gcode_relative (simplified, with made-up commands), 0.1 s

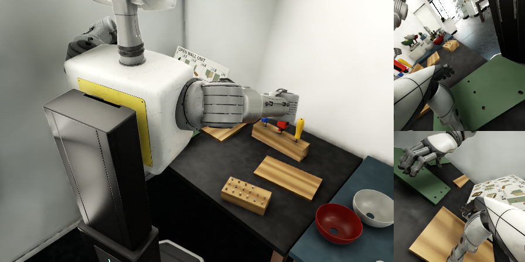R 670 26 814, 5 1 -100, 24 97 3, 104, tips 9 -10 133, 25 112 135, 7 113 135, -11 113 131. L 498 210 800, -1 -2 -100, 27 96 -3, 104, tips 6 37 116, 25 -138 116, 6 -139 116, -11 -139 112. Base. Camera -492 -500 1736, 69 39 -61, 50 -87 0

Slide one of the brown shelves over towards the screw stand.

T1 G91 G1 X-3.3 Y1.4 Z-2.3 A0.2 B1.0 C-0.6 S103.7
